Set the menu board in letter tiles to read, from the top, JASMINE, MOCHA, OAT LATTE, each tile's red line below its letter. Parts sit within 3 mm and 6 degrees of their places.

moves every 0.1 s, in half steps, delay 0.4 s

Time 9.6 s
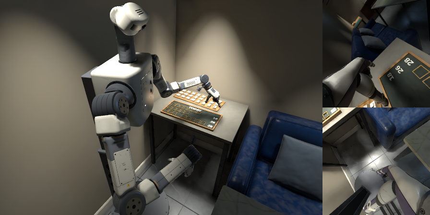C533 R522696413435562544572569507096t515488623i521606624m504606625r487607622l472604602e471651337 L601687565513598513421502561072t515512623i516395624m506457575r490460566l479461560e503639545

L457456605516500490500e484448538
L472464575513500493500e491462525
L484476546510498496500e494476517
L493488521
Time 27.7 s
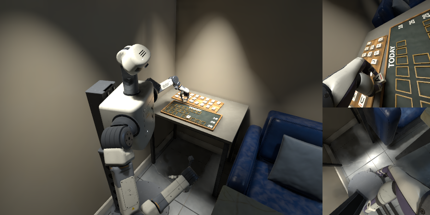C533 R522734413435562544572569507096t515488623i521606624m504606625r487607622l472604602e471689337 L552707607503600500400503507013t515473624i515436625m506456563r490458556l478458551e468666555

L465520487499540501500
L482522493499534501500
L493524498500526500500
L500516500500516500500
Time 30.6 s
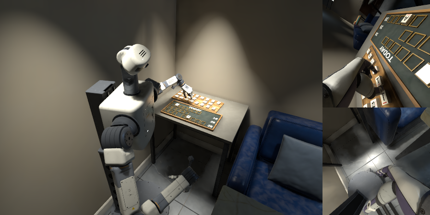C533 R522734413435562544572569507096t515488623i521606624m504606625r487607622l472604602e471689337 L568709618521595521423503564027t515482624i515424625m506457574r490460565l479461559e494657562

hold
hold
hold
hold
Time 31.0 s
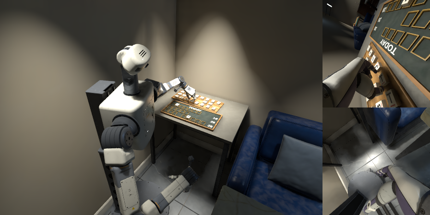C533 R522734413435562544572569507096t515488623i521606624m504606625r487607622l472604602e471689337 L573715620528592529425502566027t515482624i515424625m506457574r490460566l479461559e497659561

L500510500500502500500
L500520500t500494500i500506500
L501518499499502499500t500498500i500502500
L500512500t500494499i501506499m500500499r500500499l500500499
Lt500497500i500505500m500500501r500499500l500499500
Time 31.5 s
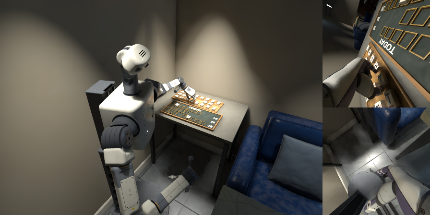C533 R522734413435562544572569507096t515488623i521606624m504606625r487607622l472604602e471689337 L573715620528591529426502567027t515482624i515424625m506457574r490460566l479461559e497659561

Li500504500m500500501r500500501l500500501
Lt500501500i500499500r500500501
L501496501t500495499i500505499m500500498r500500499l500500499
L501478501500490500500t500489498i501510498m500500497r500500497l501500497
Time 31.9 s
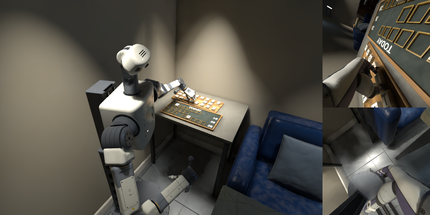C533 R522734413435562544572569507096t515488623i521606624m504606625r487607622l472604602e471689337 L573718620529591528426503567020t515478624i515429625m506457574r490460565l479461559e499659560

L501458499500478500500t501487498i502512498e446510502
L499458484501468501500t501486497i502513497m500500497r500500497l501500497
L498470469500462500500i501514497m500500497r500500497
L498482452500460500500m500500497l501500497
L497488439500460500500m500500497r500500497
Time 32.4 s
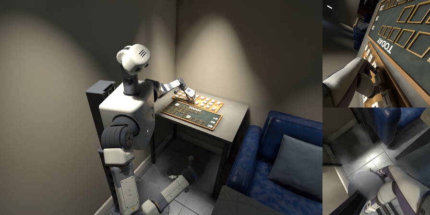C533 R522734413435562544571570507096t515488623i521606624m504606625r487607622l472604602e471689337 L573715620528591530423503564018t515477624i515430625m506457572r490460564l479461558e494660561

L495490429500460500500
L495492424499460499500m500500497r500499497l500500498
L496492421499460499500
L496494421499460499500m500500497r500499498l500499498
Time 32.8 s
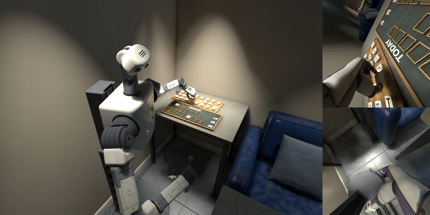C533 R522734413435562544572569507096t515488623i521606624m504606625r487607622l472604602e471689337 L573710614518591536409502542017t515476624i515430625m506457569r490460561l479461555e479666557

L496494421500458500500e488548450
L496496421500458500500m500499498r499499498l500499499
L495496424500460500500
L494498425500460500500
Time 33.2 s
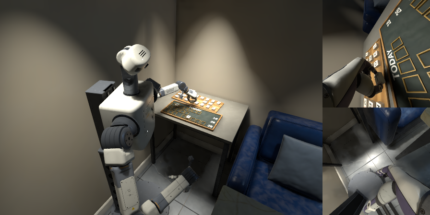C533 R522734413435562544572569507096t515488623i521606624m504606625r487607622l472604602e471689337 L571708599508591540401502516017t515476624i515430625m506457566r490459558l479461553e470672551

L494500425500460500500m500499499r500498499l500499499
L495500426500458500500
L495502426500458500500
L495502426500460500500
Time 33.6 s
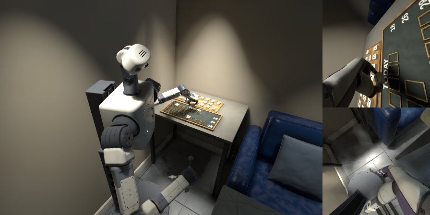C533 R522734413435562544572569507096t515488623i521606624m504606625r487607622l472604602e471689337 L570707583497591541401502488018t515476624i515430625m506456564r490459557l479460552e471682539

L494504425500460503500
L494504425500460503500
L494506428500460500500
L495508435500460500500
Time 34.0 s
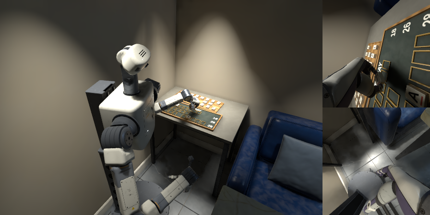C533 R522734413435562544572569507096t515488623i521606624m504606625r487607622l472604602e471689337 L568707568486591538408503460018t515476624i515430625m506455563r490457556l478459551e476691528

L498512449500460500500
L499518462500462503500
L500524480500468503500
L500524494500476500500
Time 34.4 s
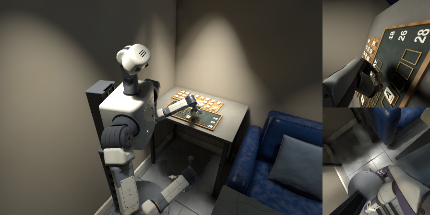C533 R522734413435562544572569507096t515488623i521606624m504606625r487607622l472604602e471689337 L567708554477591534421503439018t515476624i515430625m506455563r490457556l478459551e482695519

L500516500500486500500
hold
hold
hold
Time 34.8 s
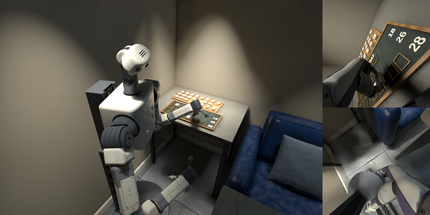C533 R522734413435562544572569507096t515488623i521606624m504606625r487607622l472604602e471689337 L566712546468591526441502419018t515476624i515430625m506455563r490457556l478459551e490699508

hold
L499508501500502500500t500487497
L497516503500504500500t500490498i502511498
L499516501500504500500t500497499i501504499
L500510500t500501500i500499500
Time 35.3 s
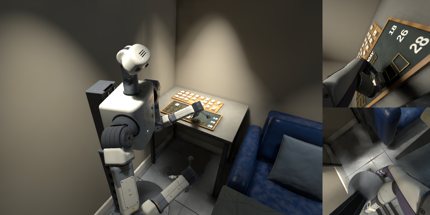C533 R522734413435562544572569507096t515488623i521606624m504606625r487607622l472604602e471689337 L566713546467591525444502417018t515476624i515430625m506455563r490457556l478459551e491699507

L500508500t500503500i499497500
L499502501t500504500i499495500
L499482501497500497500
L503462503496500493500i500497500m500501502r500501501l500501501
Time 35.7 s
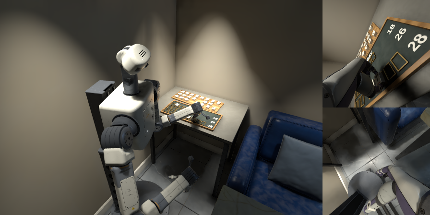C533 R522734413435562544572569507096t515488623i521606624m504606625r487607622l472604602e471689337 L566716546468591525443503418019t515477624i515430625m506455563r490457556l478459551e489699507

L515458513493500490500m500501505r500501502l501502503
L532466527492500489500i501499500m500500506r500502506l500502505
L553478543492500489500t500501501m500500506r500501504
L571486556492498489500m500500506r500501507l500500502e563484531
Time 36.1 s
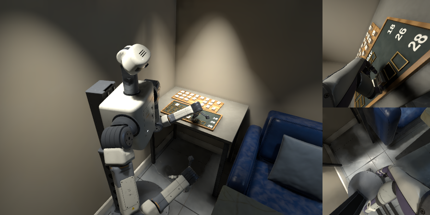C533 R522734413435562544572569507096t515488623i521606624m504606625r487607622l472604602e471689337 L566714546469592524442502418026t515481624i514425625m506455563r490457556l478459551e489699507

L584492563492498489500m500501505l500499503
L589494569492500489500
L591496571493500487500r500500502
L592498572492500486500m500500501l501500501
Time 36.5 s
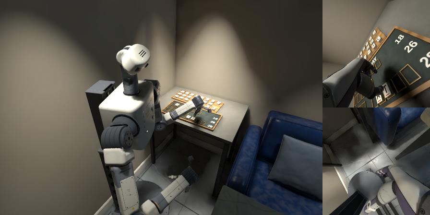C533 R522734413435562544572569507096t515488623i521606624m504606625r487607622l472604602e471689337 L574708552476595519443502418027t515482624i515424625m506456570r490459561l478461556e495698510

L592502572492500486500
L592506572493500487500
L587508566493500487500l500501501
L580512562493500487500
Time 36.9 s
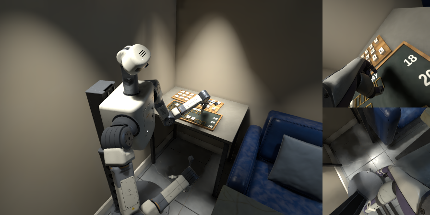C533 R522734413435562544572569507096t515488623i521606624m504606625r487607622l472604602e471689337 L594707568485598512444502417027t515482625i515424625m506457574r490459566l478460558e514690518

L564518549493500484500
L548524537495498486500
L525528520495500489500
L508526509496500493500
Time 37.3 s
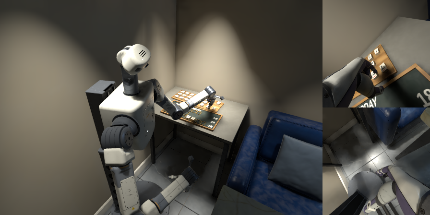C533 R522734413435562544572569507096t515488623i521606624m504606625r487607622l472604602e471689337 L612709581493600506444501417027t515482625i515424625m506457574r490459566l479461559e529680524

L500518500497500494500
hold
hold
hold
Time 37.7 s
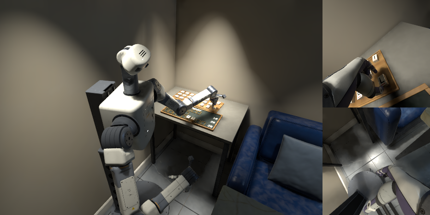C533 R522734413435562544572569507096t515488623i521606624m504606625r487607622l472604602e471689337 L619714587500600502444502417027t515482625i515424625m506457574r490459566l478461559e532676526

L500502500
hold
hold
hold
L499510499
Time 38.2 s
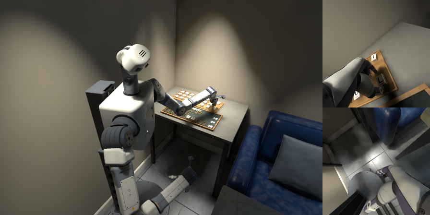C533 R522734413435562544572569507096t515488623i521606624m504606625r487607622l472604602e471689337 L619714586502600502445502417027t515482625i515424625m506457574r490459566l478461559e532677525

L499520499501500501500t500494500i500506500
L499522499i500510500
L501512499t500494500i500505500
Lt500498500i500502500
L500502500t501494499i501504499m500500499r500500499
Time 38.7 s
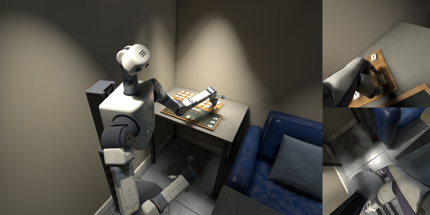C533 R522734413435562544572569507096t515488623i521606624m504606625r487607622l472604602e471689337 L619715586502600502445502417027t515482625i515424625m506457574r490459566l478461559e532677525

Lt501489498i501511498m500500497r500500497l501499498
L501498501t502485496i502515496
L500478500m500500497r500500497l501499497
L497458500t501485496i502515496m500500497r500500497
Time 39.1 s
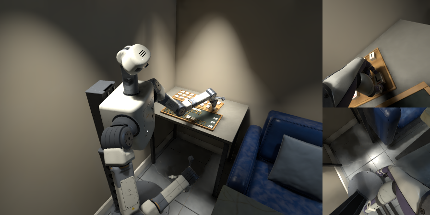C533 R522734413435562544572569507096t515488623i521606624m504606625r487607622l472604602e471689337 L619718586501600502445503417020t515477625i515429626m506457574r490459566l478461559e532677525

L480454494m500500497r500500497l500500498
L461466485m500500497r500500497l500500498
L437478475
L418486468m500500497r500500497l500499498
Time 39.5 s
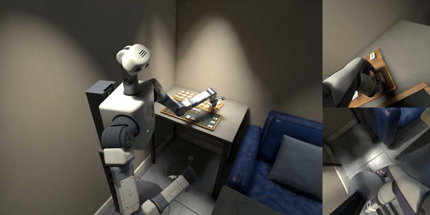C533 R522734413435562544572570507096t515488623i521606624m504606625r487607622l472604602e471689337 L618714586501600502445503417018t515476624i516431625m506456570r490459562l479460556e532677525

L403490463
L396492462m500500497r500499497l500499498
L392494460
L390496459e406538475
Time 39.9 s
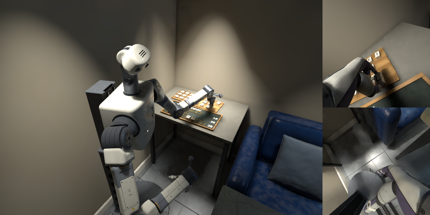C533 R522734413435562544571570507096t515488623i521606624m504606625r487607622l472604602e471689337 L607709582501600503445503417017t515476624i516431625m506456567r490460560l479460554e522684523

L392498457m500499498r499499499l500499499
L393500459
L393502459e403520466
L392504460e381506490
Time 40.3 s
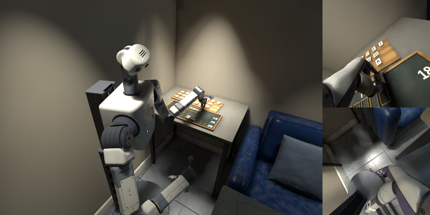C533 R522734413435562544572570507096t515488623i521606624m504606625r487607622l472604602e471689337 L586707574502600503445503417017t515476624i516431625m506456564r490459557l478459552e504694517

L396506462e363488516
L406510466e359472533
L424516471e381466527
L445522478e411470517
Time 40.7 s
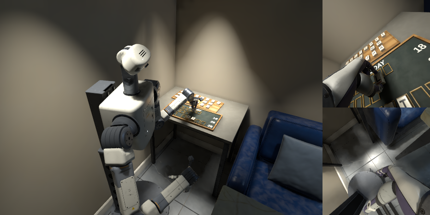C533 R522734413435562544571570507096t515488623i521606624m504606625r487607622l472604602e471689337 L567707566502600503445503417018t515476624i516431625m506455563r490458556l478458551e490697512

L470526487e443478510
L490526496e470486509
L500516500e489492508
L501506501e496498504
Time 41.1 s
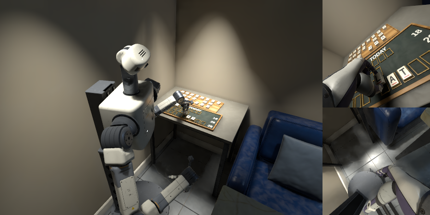C533 R522733413435562544572569507096t515488623i521606624m504606625r487607622l472604602e471689337 L548710559501600503445503417018t515476624i516431625m506455563r490458556l478458551e459692516

Le499500501
hold
hold
L499510501e494498503
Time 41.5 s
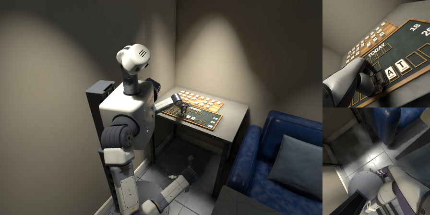C533 R522734413435562544572569507096t515488623i521606624m504606625r487607622l472604602e471689337 L547713558501600502445503417018t515476624i516431625m506455563r490458556l478458551e456690518

L499516501t501489498i501511498r500499500e490494507
L499516501499498499500t500496499i500504499e491494506
L500510500t500501500i500499500r500501500
Lt500503500i500497500r500501500
L500500500t500504500i500495500
L500482500500490500500t500504500
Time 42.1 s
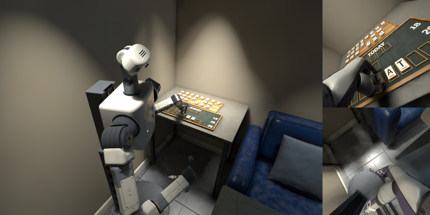C533 R522734413435562544572569507096t515488623i521606624m504606625r487607622l472604602e471689337 L547715559501600502445502417018t515476624i515430625m506455563r490458556l478458551e454689519

L500464503500480497500i500498500m500501503r500501502l500501501
L498460518500470494500i500499500m500501506l501503503
L495472541500464494500m500500507r500501506l500501503
L495482569500462494500m500500506l501502505
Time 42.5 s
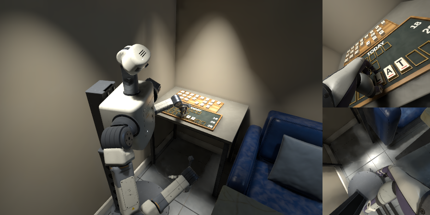C533 R522734413435562544572569507096t515488623i521606624m504606625r487607622l472604602e471689337 L547716559502600502446502416024t515480624i515426625m506455563r490459556l478458551e455689518

L493488588501462496500m500500506
L491492603503462494500r500500502l501501504e541500527
L490494610502462493500r500500502l500500502e541496533
L490494613502462493500r500500502l500500502e543492536
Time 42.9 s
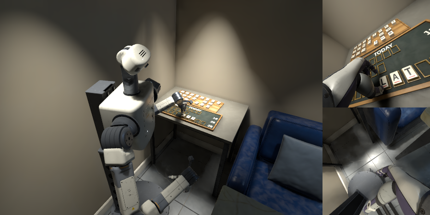C533 R522734413435562544572569507096t515488623i521606624m504606625r487607622l472604602e471689337 L546709564505600502465504406026t515482624i515425625m506456569r490460560l478460554e462692518

L488496614502462493500r500500502
L490498616503462494500r500500502
L490500613501462496500
L490502613501462496500
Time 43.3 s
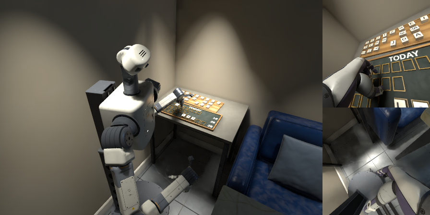C533 R522734413435562544572569507096t515488623i521606624m504606625r487607622l472604602e471689337 L545708582508600504488505401026t515482624i515425625m506456574r490460564l479461558e468692522

L491504614502462493500e553472549
L490506616503462494500e553466555
L490506613503462494500e556458555
L491508606503462494500
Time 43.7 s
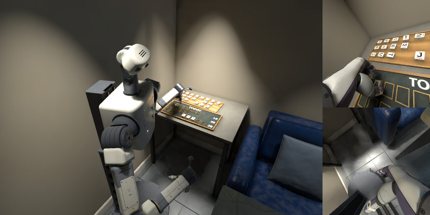C533 R522734413435562544572569507096t515488623i521606624m504606625r487607622l472604602e471689337 L543707605510599507514505401026t515482624i515424625m506456574r490460566l478461559e478690530

L493510599503462494500
L495516581503462494500
L496520559503464494500
L497526531503468494500
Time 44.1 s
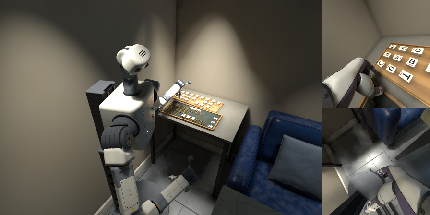C533 R522733413435562544572569507096t515488623i521606624m504606625r487607622l472604602e471689337 L540708631512599511543504410026t515482624i515424625m506456574r490460566l478461559e493681543

L500524511503476497500
L500516500501486499500
hold
hold
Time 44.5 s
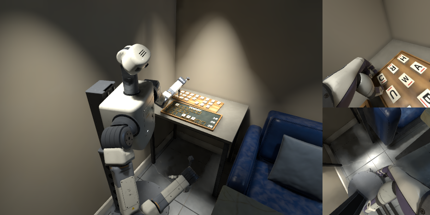C533 R522734413435562544572569507096t515488623i521606624m504606625r487607622l472604602e471689337 L539712646513598515565503424026t515482624i515424625m506456574r490460566l478461559e503672550

hold
hold
L501512499
L501520499t500495500i500504500
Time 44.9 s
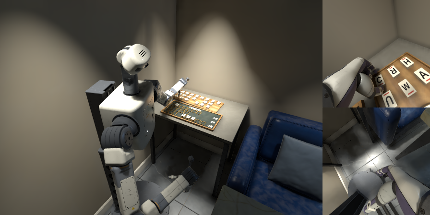C533 R522734413435562544572569507096t515488623i521606624m504606625r487607622l472604602e471689337 L539715646513598517571502430026t515482624i515424625m506456574r490460566l478461559e505671550

L500522497
L500512500t500495500i500504500
Lt500496500i500504500
Lt500501500i500504500
Lt500499500i500502500
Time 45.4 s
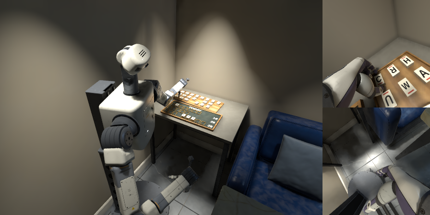C533 R522734413435562544572569507096t515488623i521606624m504606625r487607622l472604602e471689337 L539717646513598517571502430025t515481624i515425625m506456574r490460566l478461559e505671550

L500496500500502500500t501493499i501506499m500500499r500500499l501500499
L500476500500512500500t501486497i501511497m500500497r500500497l501500497
L499458499500522500500t501485497i501513497
L499456487500530500500t501485497i501514497m500500497r500500497
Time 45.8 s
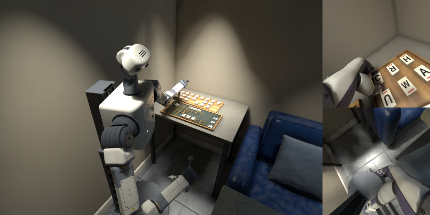C533 R522734413435562544572569507096t515488623i521606624m504606625r487607622l472604602e471689337 L539718646513598517571502430020t515478625i515429626m506456574r490460566l478461559e505671550

L496470470499534501500i502514497m500500497r500500497l501499497
L496480450500538500500m500500497
L497486439500540500500m500500497r500500497e435544465
L497490428500540500500m500500497r500499497l500500498e433542459
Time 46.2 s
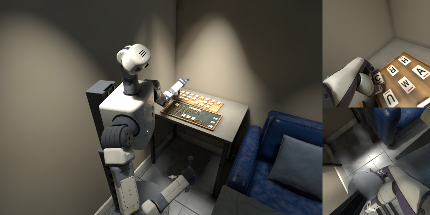C533 R522734413435562544572569507096t515488623i521606624m504606625r487607622l472604602e471689337 L539712645515598515562503421018t515476624i515430625m507456571r490460563l479461557e501674549

L497492422499538499500e437536458
L496494418499538499500m500500497r500499497l500500498
L497494419500538500500
L497496419499538501500
